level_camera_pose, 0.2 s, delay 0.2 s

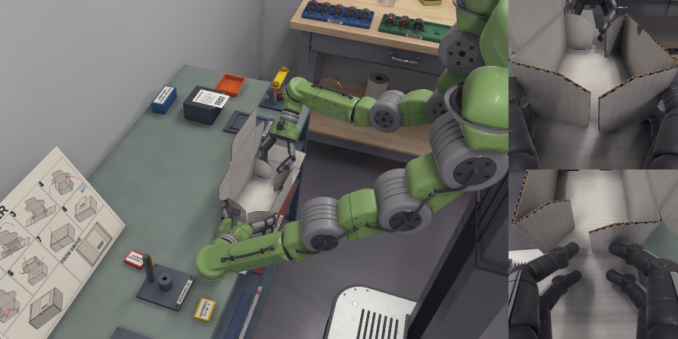R 85 1034 1058, -29 67 -68, -92 -1 38, 31, tips 19 -22 147, 18 25 146, -18 23 146, -18 -22 146. L 11 1039 868, 37 28 89, 92 0 -38, 126, tips 18 75 145, 18 -74 145, -18 -74 146, -18 75 146. Base. Camera 1921, 2 70 71, 100 -2 0
R521759515471567432408499538031t500500500i500500500m500500500r500500500 L503760467537528589592500462126t500500500i500500500m500500500r500500500 B500500500

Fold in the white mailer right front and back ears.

R518759505472567431407499537026i500494500 L503760468536529589593500462118t500483506i500522507m500523507r500474506
